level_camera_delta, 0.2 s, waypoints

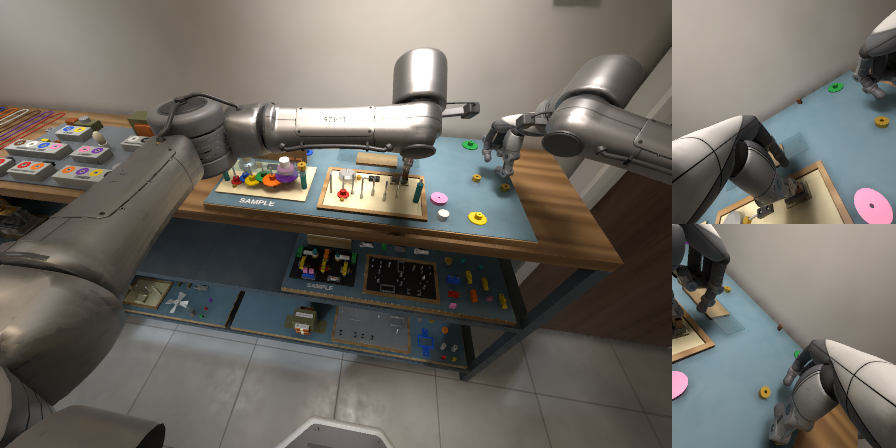R 352 366 518, 0 100 0, -10 0 100, 16, tips 16 28 122, 18 73 123, 6 47 81, -11 44 72. L 159 360 529, 7 100 -1, -7 0 -100, 8, tips 16 -34 134, 17 -69 136, 7 -47 80, -11 -43 71. Base. Camera 1296, 0 73 68, 100 0 0

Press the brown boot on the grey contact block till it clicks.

R502502502500500500501t500500500i500500500m500500500r500500499 L500495495502499501511t498509502i500500499m500500500r500499500 B500501500
